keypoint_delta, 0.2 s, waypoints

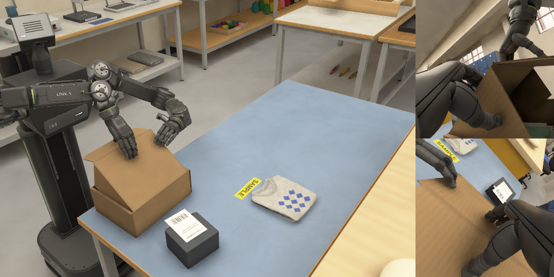R -302 674 1002, -14 98 11, 76 18 -62, 81, tips 12 -11 103, 17 88 105, 3 90 106, -11 90 102, -24 88 86. L -209 712 1067, -48 46 -75, -19 78 60, 54, tips 12 -5 104, 18 -73 105, 4 -71 105, -11 -68 102, -23 -69 92. Base. Camera 882, -2 55 84, 100 4 0

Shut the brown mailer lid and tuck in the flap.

R494505504511507493513495492t500500500i500501499m500500500r500500500l500500500 L500500500499504502501497497t500502500i500497500m500495500r500491500l500490499 B500500500
